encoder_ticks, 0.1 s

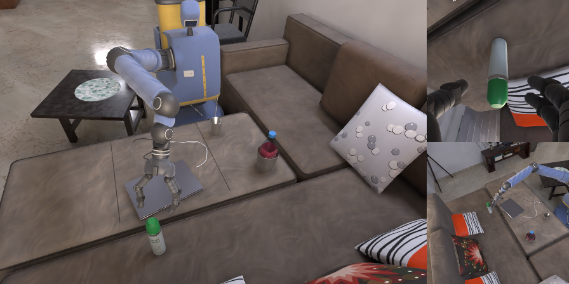R joints 121 26 -128 55 -66 6 58, 1125 -452 222, 50 -28 -82, 49 87 0, 92, tips 0 -58 177, 15 56 178, -15 56 178. Torso joints 103. Camera 1680 -455 1018, -68 26 -68, 35 94 1
3421,2345,594,2679,1298,2118,2710,92,0,-58,177,15,56,178,-15,56,178,103

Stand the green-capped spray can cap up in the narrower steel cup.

3408,2342,594,2664,1305,2118,2705,86,0,-53,177,15,52,178,-15,51,178,103
